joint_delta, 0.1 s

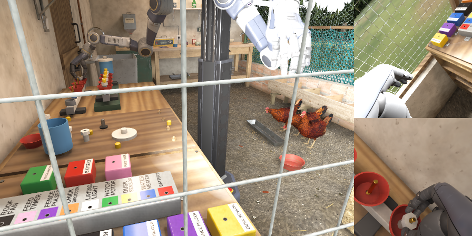R joints 90 42 -61 77 45 -63 -15, 433 -567 950, 0 0 -100, 95 -30 0, 23, tips 16 26 125, 24 64 126, 6 65 126, -10 40 66, -21 39 60. L joints 100 45 -48 109 38 -96 10, 323 551 1110, 0 0 -100, -77 -64 0, 96, tips 15 12 123, 21 -106 124, 4 -106 125, -13 -107 122, -28 -104 102. Torso joints 704. Base. Camera 953 811 1221, -64 -67 -38, -72 69 -2

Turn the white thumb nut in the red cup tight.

R500492499510472502545482t504541481i497480492m499480490r500500497l501500497
